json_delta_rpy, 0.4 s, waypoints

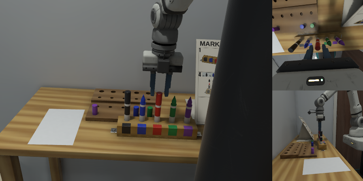R 488 106 144, 0 0 -100, -6 -100 0, 31. Base. Camera -177 219 463, 90 -6 -43, -4 -100 4

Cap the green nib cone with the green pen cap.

{"arm": {"position": {"x": 54.2, "y": 11.6, "z": -6.0}, "rotation": {"roll": -0.2, "pitch": 0.2, "yaw": 0.0}, "grip": 0.31}}
